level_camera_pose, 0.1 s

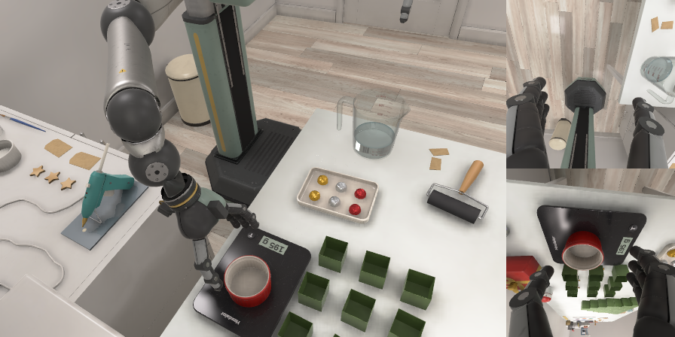R -115 604 362, 35 92 -14, 36 1 93, 116, tips 0 -67 145, 23 66 147, 0 66 146, -23 65 147. L 353 453 954, 0 100 0, -50 0 -87, 126, tips 0 76 145, 23 -74 147, 0 -74 147, -23 -74 147. Camera 720, -9 73 68, 99 12 0
R471651341535592486536501593116t500500500i500500500m500500500r500500500 L588613489500600500450500413126t500500500i500500500m500500500r500500500

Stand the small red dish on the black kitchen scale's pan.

R470643348536592487535500594116
